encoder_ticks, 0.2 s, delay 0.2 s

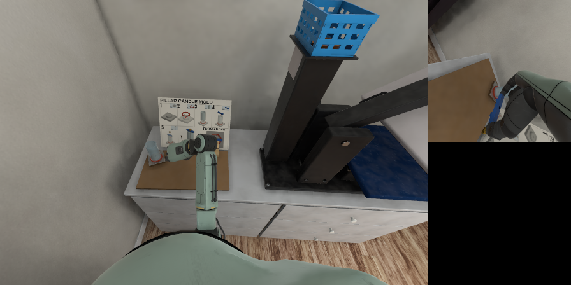R joints 25 16 110 41 -96 -94, 627 -108 137, 53 -17 -83, 29 96 -1, 49, tips 20 9 149, 20 100 147, 8 54 76, -14 51 68. Torso joints 597. Base. Camera 100 -35 814, 59 -29 -75, -44 -90 0
2336,2230,3299,2515,956,977,49,20,9,149,20,100,147,8,54,76,-14,51,68,597,0,0,2048

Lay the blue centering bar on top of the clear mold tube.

2244,2337,3199,2512,964,995,34,20,24,148,21,87,145,8,53,76,-14,51,68,597,0,0,2048
